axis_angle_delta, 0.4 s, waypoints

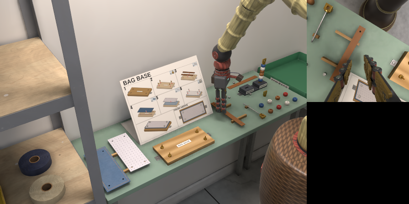R 478 -244 79, -10 -1 -100, -12 99 0, 34. Base. Camera 42 965 975, 47 -68 -57, -84 -54 -4

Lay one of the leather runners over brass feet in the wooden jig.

position: -1.0 -3.4 -0.6; rotation: -0.01 -0.16 -0.99 28.7; gripper: 3.7
base: 0.0 0.0 0.0
